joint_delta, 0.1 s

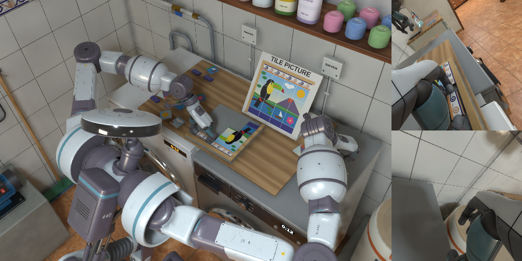R joints 148 77 -99 113 63 -90 74, 704 -502 149, 1 -1 -100, 76 -65 1, 37, tips 23 18 142, 23 97 143, 9 54 93. L joints 142 53 -107 127 108 -45 -22, 553 50 34, 0 -1 -100, -4 100 -1, 30, tips 24 -23 135, 24 -92 135, 9 -55 78. Torso joints 287. Base. Camera -248 -791 1314, 46 51 -73, 68 -73 -8

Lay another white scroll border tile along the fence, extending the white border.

R500500500500500500500501t500500500i500500500m500500499 L495501499505494503499485t500492498i501508498m500500500 B500500500
